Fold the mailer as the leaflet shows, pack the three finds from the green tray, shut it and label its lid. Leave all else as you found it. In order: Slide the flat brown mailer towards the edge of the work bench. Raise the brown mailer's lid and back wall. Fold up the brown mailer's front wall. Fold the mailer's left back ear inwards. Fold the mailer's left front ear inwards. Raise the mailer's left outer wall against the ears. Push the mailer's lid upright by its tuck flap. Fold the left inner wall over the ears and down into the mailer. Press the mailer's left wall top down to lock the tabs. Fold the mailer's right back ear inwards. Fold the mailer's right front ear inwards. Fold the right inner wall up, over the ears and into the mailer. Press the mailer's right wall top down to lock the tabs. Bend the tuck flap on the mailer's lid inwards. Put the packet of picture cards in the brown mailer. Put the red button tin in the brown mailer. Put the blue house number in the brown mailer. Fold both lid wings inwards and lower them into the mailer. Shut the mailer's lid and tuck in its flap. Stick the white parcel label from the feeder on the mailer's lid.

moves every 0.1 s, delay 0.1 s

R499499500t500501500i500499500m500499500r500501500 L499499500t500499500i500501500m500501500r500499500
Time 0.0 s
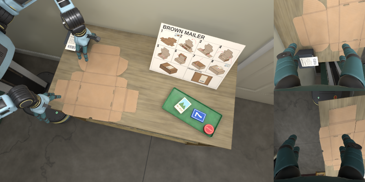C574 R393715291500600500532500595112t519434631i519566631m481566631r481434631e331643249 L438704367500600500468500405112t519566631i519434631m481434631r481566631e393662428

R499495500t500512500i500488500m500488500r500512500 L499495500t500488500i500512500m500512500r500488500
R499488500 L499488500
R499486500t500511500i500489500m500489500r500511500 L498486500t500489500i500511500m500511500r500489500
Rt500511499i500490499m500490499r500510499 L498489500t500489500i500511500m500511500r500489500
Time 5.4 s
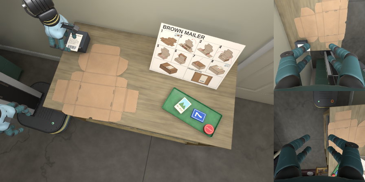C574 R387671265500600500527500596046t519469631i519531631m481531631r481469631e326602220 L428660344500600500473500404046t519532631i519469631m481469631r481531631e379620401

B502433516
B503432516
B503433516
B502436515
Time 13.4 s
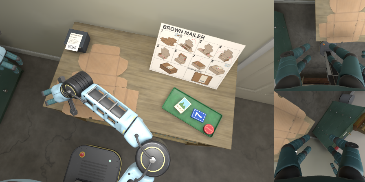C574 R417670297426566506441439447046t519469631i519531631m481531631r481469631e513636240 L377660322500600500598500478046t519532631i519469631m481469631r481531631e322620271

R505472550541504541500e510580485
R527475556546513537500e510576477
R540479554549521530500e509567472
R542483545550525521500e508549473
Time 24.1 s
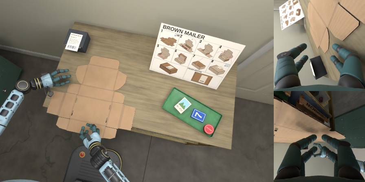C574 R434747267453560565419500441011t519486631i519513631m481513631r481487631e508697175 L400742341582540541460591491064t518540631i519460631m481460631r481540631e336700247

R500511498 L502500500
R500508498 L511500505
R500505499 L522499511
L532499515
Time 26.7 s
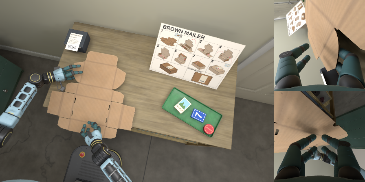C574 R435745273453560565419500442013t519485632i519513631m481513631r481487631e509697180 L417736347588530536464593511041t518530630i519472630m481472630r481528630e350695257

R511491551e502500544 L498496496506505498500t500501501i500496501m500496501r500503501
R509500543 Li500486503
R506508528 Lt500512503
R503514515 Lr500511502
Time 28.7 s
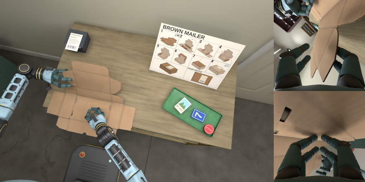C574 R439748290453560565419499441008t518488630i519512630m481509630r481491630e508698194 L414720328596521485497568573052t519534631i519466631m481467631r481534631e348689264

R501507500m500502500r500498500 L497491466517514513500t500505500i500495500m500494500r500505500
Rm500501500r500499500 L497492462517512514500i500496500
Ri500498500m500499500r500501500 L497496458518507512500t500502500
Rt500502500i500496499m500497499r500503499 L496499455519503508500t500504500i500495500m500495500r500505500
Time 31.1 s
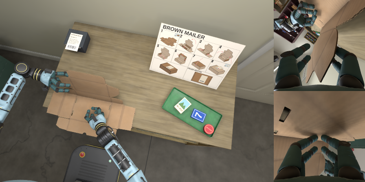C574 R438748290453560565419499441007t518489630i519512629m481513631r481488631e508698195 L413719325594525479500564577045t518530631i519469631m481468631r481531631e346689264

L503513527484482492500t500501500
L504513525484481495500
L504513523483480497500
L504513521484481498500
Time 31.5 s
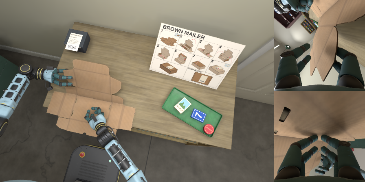C574 R438748290453560565419499441007t518489630i519512629m481512631r481488631e508698195 L415722332598516492494575566046t518531631i519469631m481469631r481531631e350687266

Ri500501502m500501500 L502510515488485499500
L501506509
hold
hold
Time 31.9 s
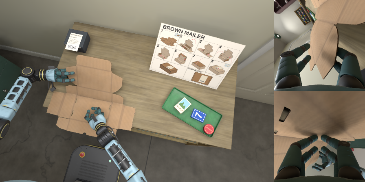C574 R438748290453560565419499441006t518489630i519511629m481512631r481488631e508698195 L415725337599514505485583554046t518531631i519469631m481469631r481531631e351689264

hold
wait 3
L501501501
hold
hold
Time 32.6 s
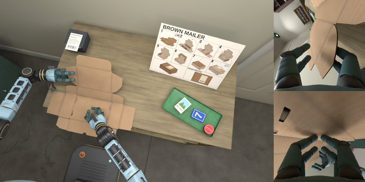C574 R438748290452560565419499441006t518489630i519511629m481513631r481488631e508698195 L415725337599514505485583554046t518531631i519469631m481469631r481531631e351688265

hold
hold
L478502505498495506500
L457504509496491513500
L444504507494489518500
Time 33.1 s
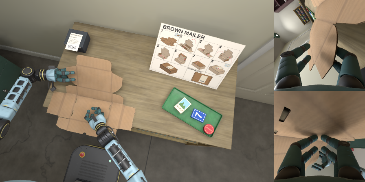C574 R438748290452559565419499441007t518489630i519511630m481513631r481488631e508698195 L413726338598517507481583553046t518531631i519469631m481469631r481531631e347690262

L447502499492491521500e448508477
L462499484490496521500
L478497470488500521500t500494500i500506500m500506500r500495501
L489497461486504521500t500488500i500512500m500512500r500489501
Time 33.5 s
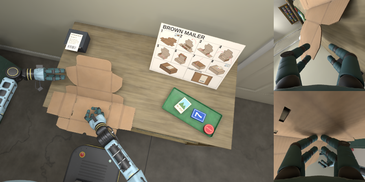C574 R438748290453560565419499441007t518489630i519511630m481513631r481488631e509698195 L398727339592537514461581544046t518531631i519469631m481469631r481531631e335692257

R501505498 L496498457484505521500t500488500i500512500m500512500r500488500
R497493488499502502500 L506504457483504520500t500497499i500505499m500505499r500495499
R491481475499503505500 L516512457482503519500t500489496i500517494m500517494r500483494
R482479458498506510500 L528520457481502518500t500496499i500505499m500505499r500495499
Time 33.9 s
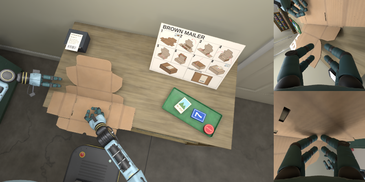C574 R438748290453560565419499442007t518488631i519511630m481513631r481488631e508698194 L395727326581558503444576533024t518520631i519479631m481479631r481521631e324691252

R475484445498508514500i500502500m500501500r500499500 L537525458481501518500t500489497i500515495m500515495r500485495
R471493438498510517500i500502500e476507434 L548528462485500516500t500504502i500495502m500495502r500504502
R469498436498511519500e468504429 L556529469490499514500t500504502i500495503m500495503
R469500436497511520500e463498426 L560530476496499511500r500508503
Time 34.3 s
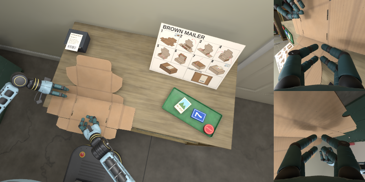C574 R432743275450555567416487448010t519487631i519513631m481513631r481487631e506700179 L405734313568572489430569520006t518512629i519490628m481490628r481510628e327692254

R470504438497511519500e461492430 L558529481499500509500
R474516447498509516500 L544527486501500506500r500502501
R479532458498507512500 L526524491i500499500
R486549474499504508500 L511522496
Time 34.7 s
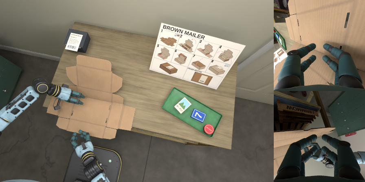C574 R421745255448546572415467459011t519487631i519514631m481513631r481487631e491698154 L424745306560579487423561517018t518517631i519483631m481483631r481517631e341695256

R493558489 L504521498
R501552512 L501515500
R506537529
R506511530
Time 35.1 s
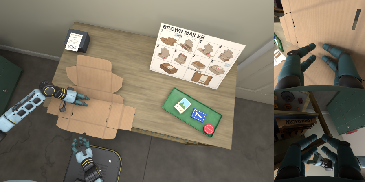C574 R419761252447543573416462462011t519487631i519514631m481513631r481487631e487702159 L425750305559580488422561517015t518514630i519483631m481483631r481514630e343696256

R501489520499500499500 Lt500505502r500505502
R495474510498500499500 Lt500507503r500507503
R490468505498500498500 L501504498500500500500t500508503r500508503
R488466508498500497500 Lt500509503r500509503
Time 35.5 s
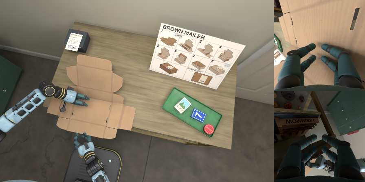C574 R419759259448544573416462462011t519487631i519514631m481513631r481486631e488703162 L425750305559580488422560517014t519513629i519483631m481483631r481513629e343696256

R488466512497499495500 Lt500510504r500510503
R490467518496496490500e495507514 L501506498t500511504r500510503
R493470522494494484500r500501500e498510525 Lt500513504r500511503
R500475524493491480500e503511536 Lt500514504r500511503
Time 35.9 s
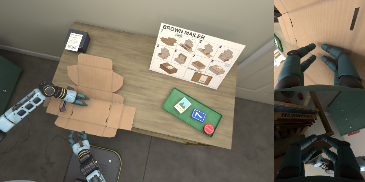C574 R416750262450550570414466463011t519487631i519514631m481513631r481486631e487705164 L425750306559580487422560517013t518512629i519483631m481483631r481514630e343696256

R507479525492490478500 Lt500515504r500512503
R512484526492488477500
R514488527491488477500r500500501 Lt500516505r500512504
R514492528490487478500 Lr500513504
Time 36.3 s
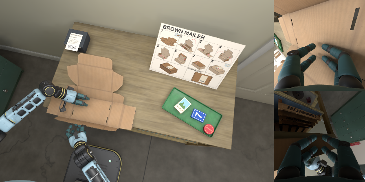C574 R417745268455565562412480457011t519487631i519514631m481513631r481488630e488707174 L426750305559580488422560517015t518514630i519483631m481483631r481515630e343696256

R512498529489488479500r500497501 Lt500516504
R511504530487488479500r500494502
R509508530487490481500 Lt501516503r500513503
R507507523489493486500r500491503
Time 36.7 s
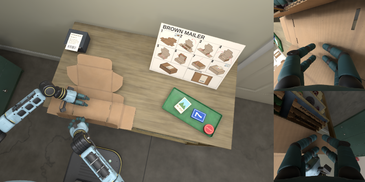C574 R421744277466582546416496446011t519487631i519514631m481513631r481492629e488708196 L426749305559580488422560517017t518515631i519483631m481483631r481516631e343696256

R505503512r500490503 Lt501517503
R504493493r500489503 Lr500514503
R505484475r500488503
R505481461499499499500r500489503e512500475 Lt500518503
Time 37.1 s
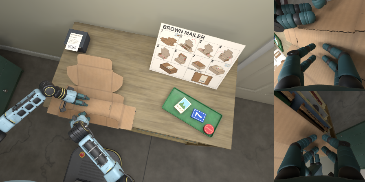C574 R423744280472588539419500442011t519487631i519514631m481513631r481488630e488707201 L426749305559580488422561517017t519516631i519483631m481483631r481516631e343696256

R505482455r500491503
R514481458498497498500 Lr500514503
R526479465496496497500 Lt501518503r500514503
R537476471495495497500r500499500
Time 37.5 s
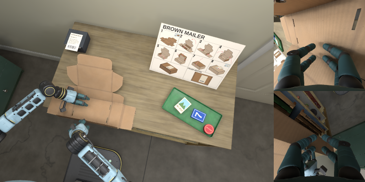C574 R426738266473589537420500441011t519487631i519514631m481513631r481480633e493706192 L426749305559580488422561517017t518516631i519483631m481483631r481517631e343696256

R540476476495495497500r500503499 Lt501519503r500514503
R530482483496496497500r500506498
Rr500506498
Lr500514503
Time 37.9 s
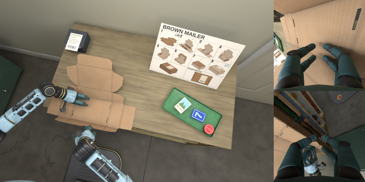C574 R436731259473591533422500437011t519487631i519514631m481514631r481482632e501703189 L426749305559580488422561517018t519517631i519483631m481483631r481517631e343696256

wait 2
Rr500501500
Lt500519502
R500501501
R500501502
hold
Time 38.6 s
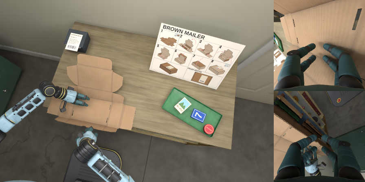C574 R437731258474591531423500436011t519487631i519514631m481514631r481486631e503702189 L426749305559580488422561517019t519518631i519483631m481483631r481517631e343696256

L498509499
hold
hold
R499501506497493497500t500489500i500511500m500511500r500489500 Lt500518504
R498501511495487494500t500477500i500523500m500523500r500477500
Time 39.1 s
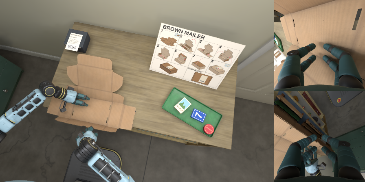C574 R438731259474591531423500436012t519486631i519514631m481514631r481486631e503702190 L426749305559580488422560517019t519518630i519483631m481483631r481517631e343696256

R498500515493482492500t500468500i500532500m500533500r500468500
R497500516492480490500t500475500m500526500e488500540
R498499516491479490500r500484499
R497499516491479490500
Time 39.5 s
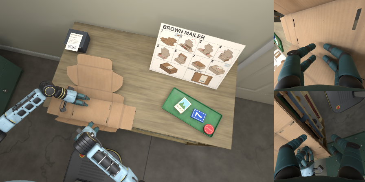C574 R437731263478595520436501423073t519454631i519544632m481544631r481457632e500702202 L426749305559580488422560517019t519518631i519483631m481483631r481517631e343696256

R497499516491479490500
R498499516491479490500
R498499516492479490500i500501500e490487540
R498500516492479490500e493482541
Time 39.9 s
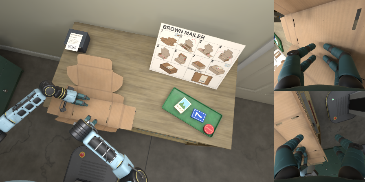C574 R437731267485599506456499410079t519452631i519547631m481548631r481452631e496699215 L426749305559580488422560517019t519518631i519483631m481483631r481517631e343696256

R497504515491480490500e494478541
R498510515489481491500e494477539
R499521513489487495500e497479531
R501531511488492499500e496486521
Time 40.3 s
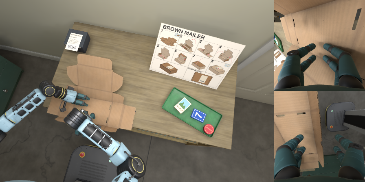C574 R436733272496600493476492403080t519452631i519548631m481548631r481452631e494693227 L426749305559580488422561517019t519518631i519483631m481483631r481517631e343696256

R502536507488497501500e494494511
R502536506489499502500 Lt500518504
R502525511491500502500
R503514517492501502500
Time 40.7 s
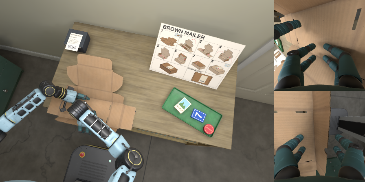C574 R437742274496598481480481404080t519452631i519548631m481548631r481452631e492691230 L426749305559580487422560517019t519518631i519483631m481483631r481517631e343696256

R504504522493501502500
R504501523494500501500
R503505518
R502511510 Lt500518503r500514502
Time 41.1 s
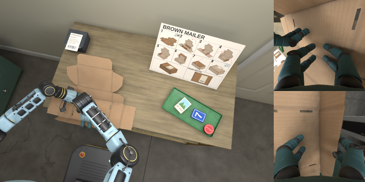C574 R438746280494596472480471406082t519452631i519550631m481548631r481452631e486688236 L426749305559580487422560517018t519517631i519483631m481483631r481517631e343696256

R500515502
R499516496i500498500 L499508499
R499513495i500497500 L499502499
L500496499
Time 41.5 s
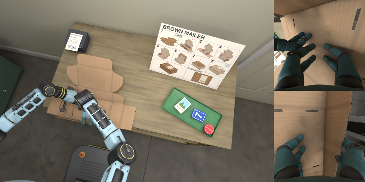C574 R438748282495596473480472406081t519452631i519549631m481548631r481452631e486689235 L426749305559580487422560517019t519518631i519483631m481483631r481518631e343695256

L499489500500499500500
R500511496496500501500t499500501i500498501 L495485500t500501502i500505500m500506500r500501501
Rr500499501 L477488501499499497500t500492499r500487500
Rt499499501 L458492501499500494500t500486498i500505500m500506500r500484499
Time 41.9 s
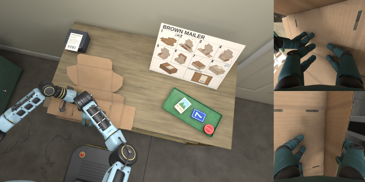C574 R438748282495597475480475405079t519453631i519548631m481548631r481453630e487689235 L426746305559580488422560517026t518526634i519485631m481485631r481526633e341695256

Rr500498501 L442498501498500491500t500491497i500501499m500502499r500494498
R499510496 L433501501498500490500t500490497i500507498m500507498r500494497
L430502502498500490500t500495499i500502500m500501500r500496499
Rt499499501r500498501 L431502503498500490500t500496499i500504499m500504499r500492498
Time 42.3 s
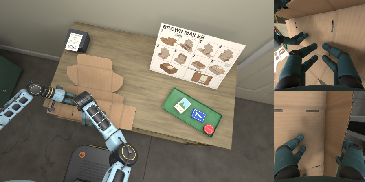C574 R438748281495597476480475405079t519452631i519548631m481548631r481453631e487689235 L408745305566574487428567515006t519512631i519490630m481491630r481514631e327695250

Rr500497501 L434503507498498489500t500495498i500507497m500508497r500489497
Rt499498501i500499500 L440503513498494489500t500499500i500501500m500501500r500499500
L458503525499488491500t500501501i500498501m500496501r500502501
L478503535500483493500i500496502
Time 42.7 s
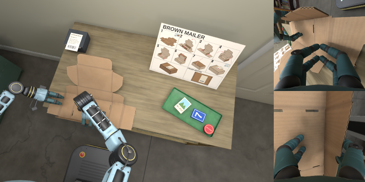C574 R438748281495597476480475405079t519452631i519548631m481548631r481453631e487689235 L390745307574567487435575512000t519508630i519493629m481494630r481508630e320694246

Rr500497501 L495503542500479494500m500497501
L505503545500477495500
L508503547500476495500
Rt498498500 L509504544500477496500
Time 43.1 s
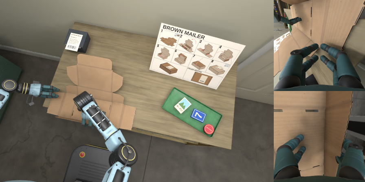C574 R438748281495597476480475405079t519452632i519547631m481548631r481453632e487689235 L385746321580560504440580497004t518510631i519490631m481490631r481510631e324694248

Ri500500499r500496500 L507502533500483497500
L505502519
hold
Rt499498500r500495500
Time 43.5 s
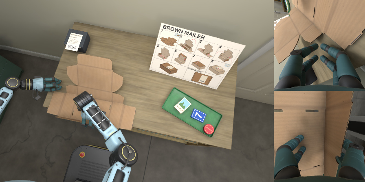C574 R438748282495597476480475405079t518452631i519547631m481548631r481453631e487689235 L387746331580557517444582488004t518510631i519490631m481490631r481510631e327695249

hold
Rt500498500i500501501
hold
Rr500495500
L508502505
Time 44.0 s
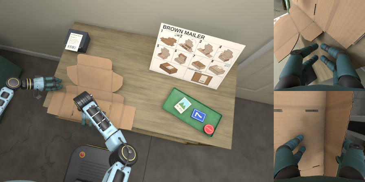C574 R438748281495597476480475405081t518452631i519549631m481548631r481452631e487689235 L387746331580557519444582487004t518510631i519490631m481490631r481510631e328695249

Ri500499500 L523504512
L532506508
Rt500499500i500498500 L532507494e508504499
L524507478500501500500
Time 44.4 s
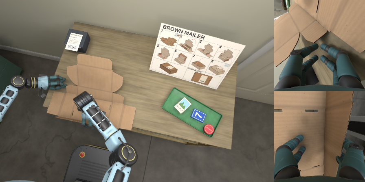C574 R438748281495597476480475405081t518452631i519549631m481548631r481453631e487689235 L395748333580557519444582487004t518510631i519490631m481490631r481510631e333696252

L515505467500505500500
Rr500494500 L510501464500511500500
Ri500498500 L509497469500517500500
Rt501499501 L511493473500521500500
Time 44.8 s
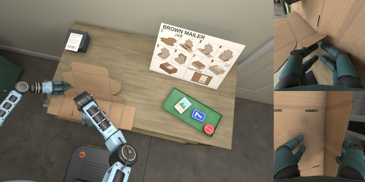C574 R438748281495597476480475405081t518452631i519548631m481548631r481452631e487689235 L399749324581557514443582491004t518510631i519490631m481490631r481510631e330697248

Rr500494501 L514491477500523500500
L516490477500523500500
L518487476500522500500
L521487475500518500500
